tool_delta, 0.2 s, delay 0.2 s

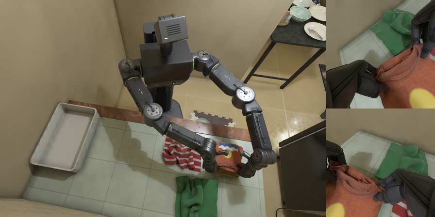R 295 965 173, 48 83 29, -16 41 -90, 1, tips 13 32 106, 18 46 107, 3 45 106, -11 38 102, -24 40 92. L 414 966 161, -7 90 42, 15 -41 90, 1, tips 15 -35 103, 18 -52 107, 1 -45 104, -11 -41 103, -23 -42 92. Base. Camera 1909, 2 89 46, 100 -2 0

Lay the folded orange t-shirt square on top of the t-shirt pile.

R496507503500500500499t507546469i497472485m501485492r500500500l500500500 L502495506500501500499t504464475i498528487m503510495r500500500l500500500 B500500500
